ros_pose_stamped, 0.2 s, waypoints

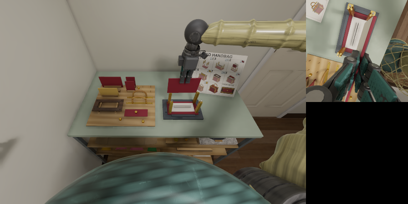R 591 -264 299, 1 -1 -100, -98 18 -1, 5. Base. Head -10 51. Camera 125 -14 732, 62 -11 -78, -17 -99 0
pose: {position: {x: 0.5909, y: -0.2638, z: 0.2994}, orientation: {x: 0.641, y: -0.768, z: 0.007, w: 0.002}}
gripper: {position: 0.0045}
base: {forward: 0.0000, left: 0.0000, turn_left: 0.000}
head: {pan: -0.173, tilt: 0.889}

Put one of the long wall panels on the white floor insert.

pose: {position: {x: 0.5748, y: -0.2904, z: 0.2810}, orientation: {x: 0.641, y: -0.767, z: 0.007, w: 0.008}}
gripper: {position: 0.0000}
base: {forward: 0.0001, left: 0.0000, turn_left: 0.000}
